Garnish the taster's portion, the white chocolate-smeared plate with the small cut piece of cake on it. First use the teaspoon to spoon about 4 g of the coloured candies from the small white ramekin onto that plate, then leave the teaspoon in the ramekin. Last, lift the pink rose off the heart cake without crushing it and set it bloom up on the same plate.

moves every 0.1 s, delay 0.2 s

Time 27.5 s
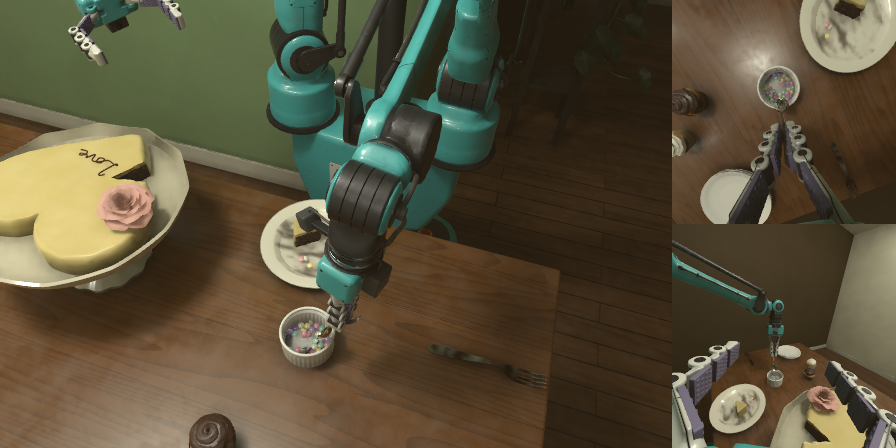C550 R431608427561507421421511440116e487565502 L504667347491599505556500583007e551574436

L494505496506515506500
L493508499504515504500
L491511502500512501500
L491514506497507497500
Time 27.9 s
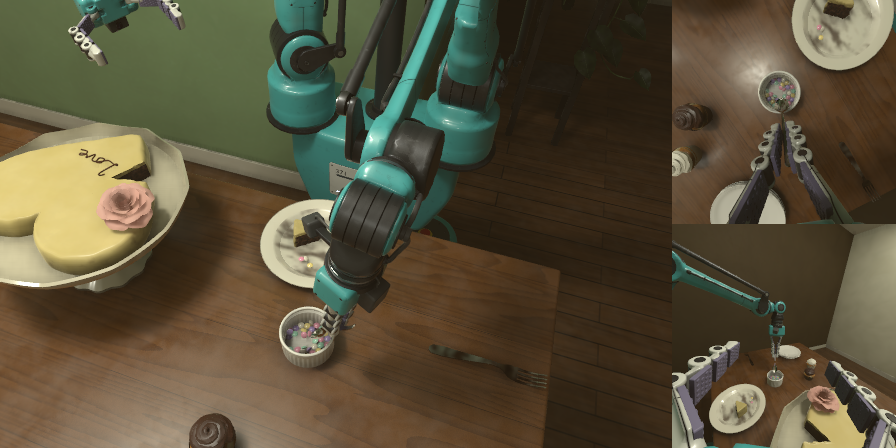C550 R431608427561507421421511440116e487565502 L502669345487598513567500575007e550576432

L491515508494503495500
L494514508495501496500
L496512507496500497500
L497509505
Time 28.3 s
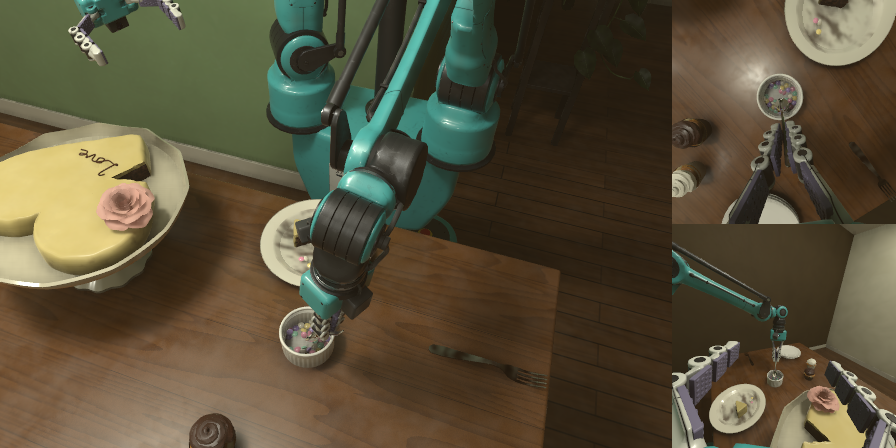C550 R431608427561507421421511440116e487565502 L499674347490599511573500569007e548577431

L497506505
L496503505
L496501506501500501500
L495500507502500502500
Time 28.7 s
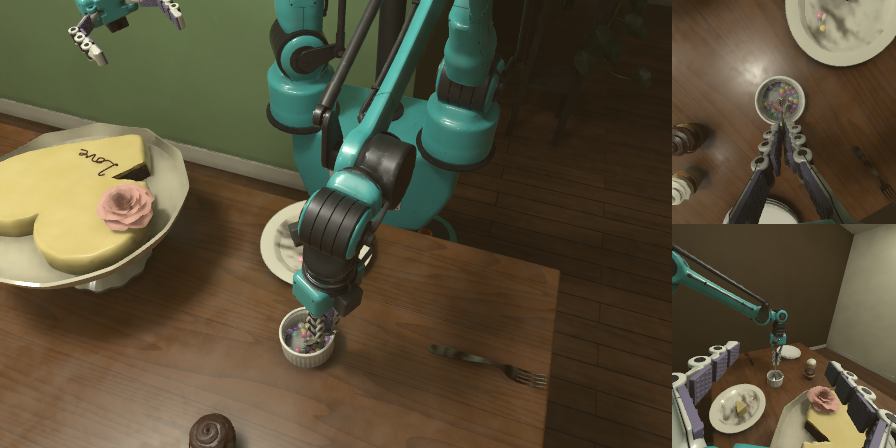C550 R431608427561507421421511440116e487565502 L497678349493599508573500569007e547577432

L495500508503500502500
L495500508503501502500
L494500508502501502500
L495500507502500503500
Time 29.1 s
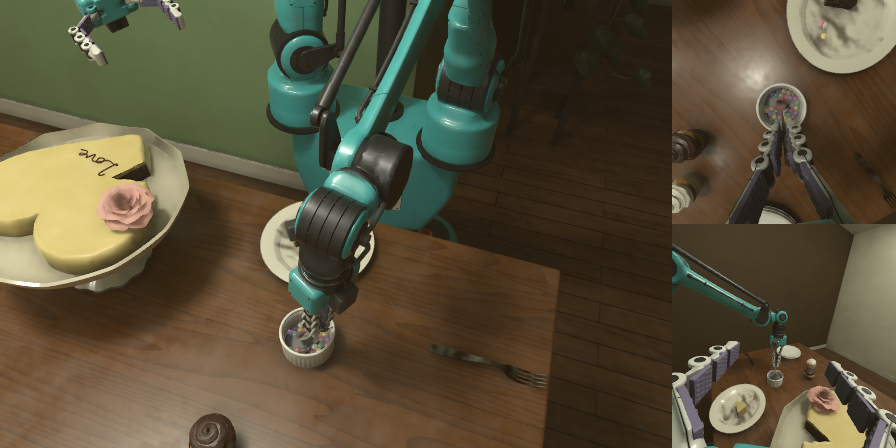C550 R431608427561507421421511440116e487565502 L495679351491599510573500569007e546577432

L496500506502500503500
L498500503503500503500
L501499500505500504500
L503499498506500505500
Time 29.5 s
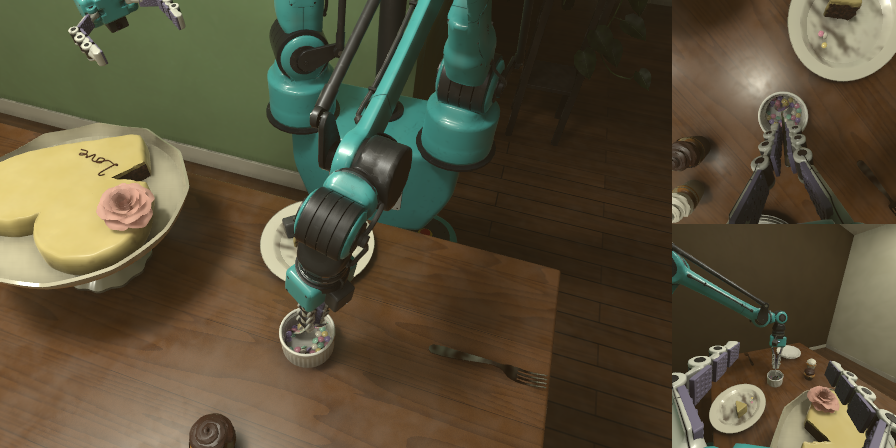C550 R431608427561507421421511440116e487565502 L493679353488599512573500568007e546577432

L505499496508500507500
L506500496508499508500
L507501496509499509500
L507503496509498510500
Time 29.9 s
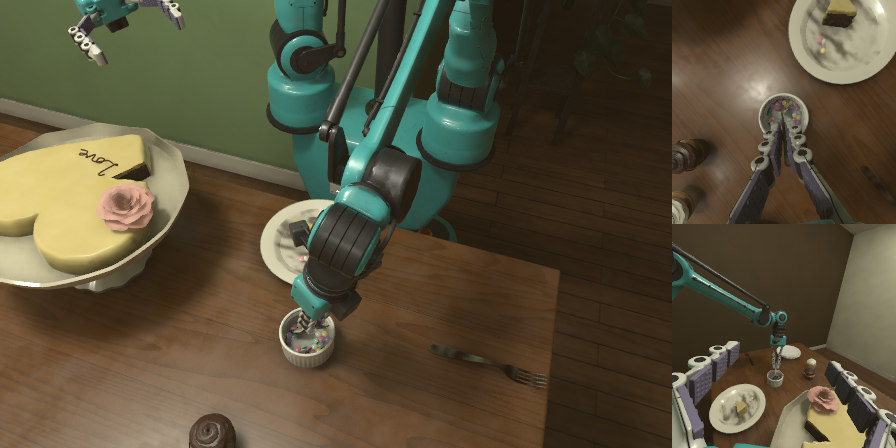C550 R431608427561507421421511440116e487565502 L494679352482596520573500568007e547579429

L508504496510498510500
L508504495510498510500
L508504496510498509500
L508504496510498509500
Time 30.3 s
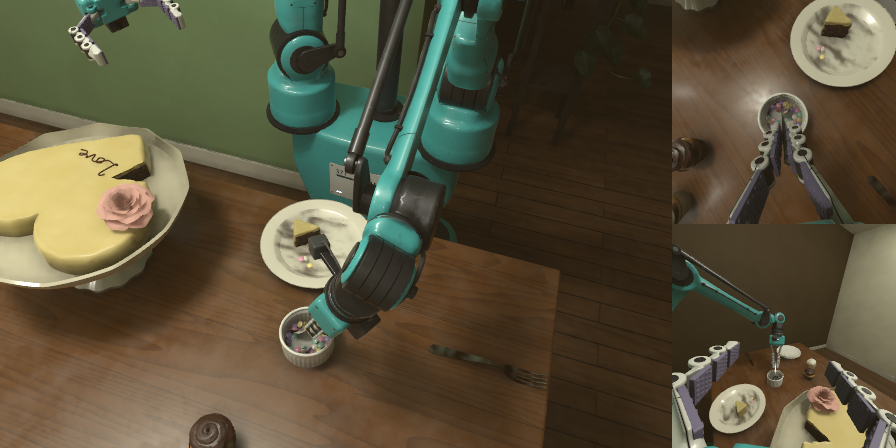C550 R431608427561507421421511440116e487565502 L496681351471591530571500570007e548582423

L507504496509497510500
L508505496509497510500
L508505497510497510500
L508505498510496511500
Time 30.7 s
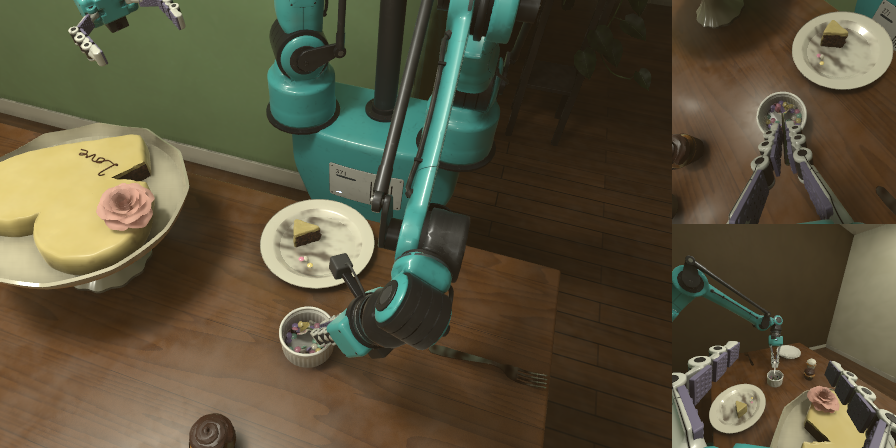C550 R431608427561507421421511440116e487565502 L499683349459583539569500572007e551586417

L509504499511494512500
L510504501511493513500
L510504502511492513500
L510504503511491513500
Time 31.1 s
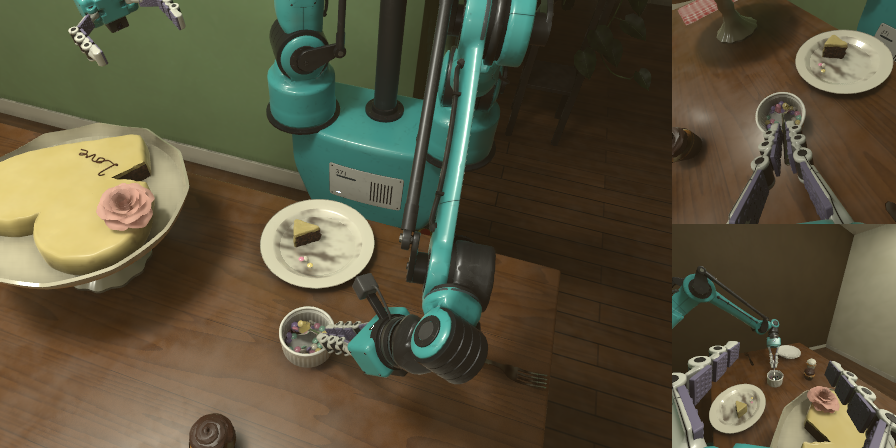C550 R431608427561507421421511440116e487565502 L501685348447571545565500576007e554591411

L510503504510490514500
L510502506510488514500
L510502507509488515500
L510501508509487515500
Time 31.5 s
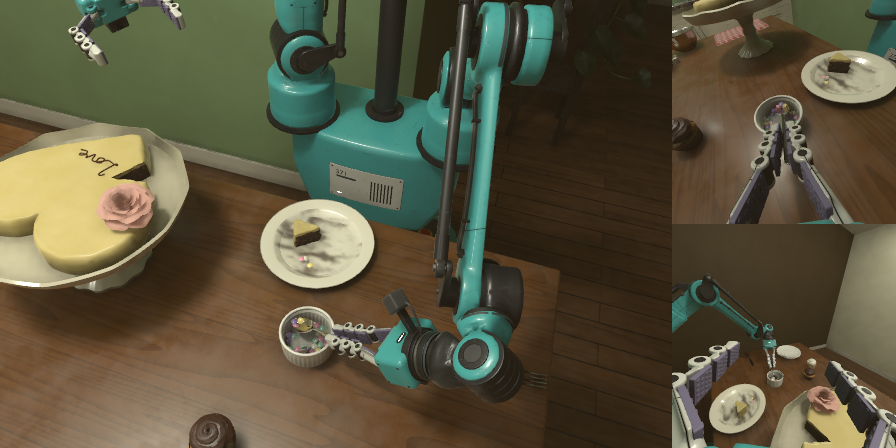C550 R431608427561507421421511440116e487565502 L505687349431556546556500583007e558596406

L510499507508487514500
L511495506507488513500
L511493504505489511500
L509493502504492508500
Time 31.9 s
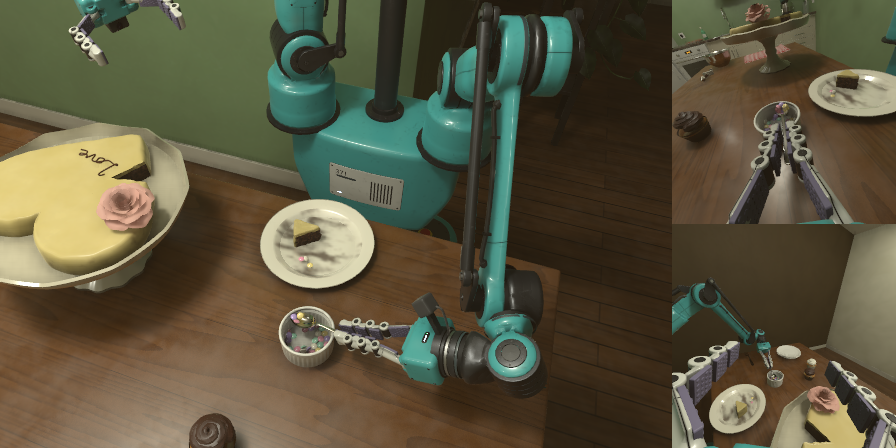C550 R431608427561507421421511440116e487565502 L508687351416538539542500591007e564598403

L506494501502495505500
L503496500501498503500
hold
hold
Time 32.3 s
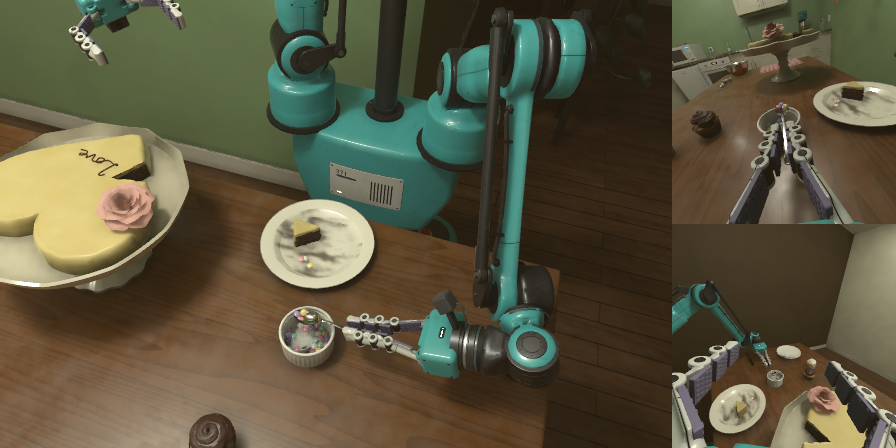C550 R431608427561507421421511440116e487565502 L511686352409528532533500594007e567599402

hold
hold
hold
L501496506
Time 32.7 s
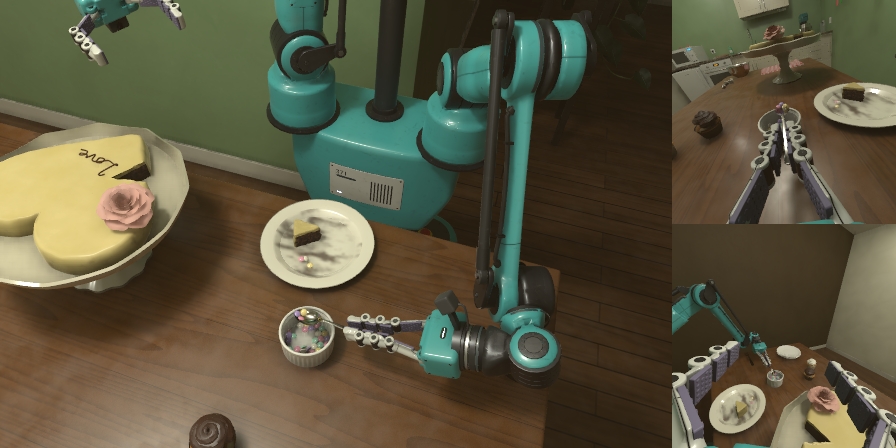C550 R431608427561507421421511440116e487565502 L511685352409527532533500594007e568599402

L501494512
L502492520
L502491526
L503491534500499501500
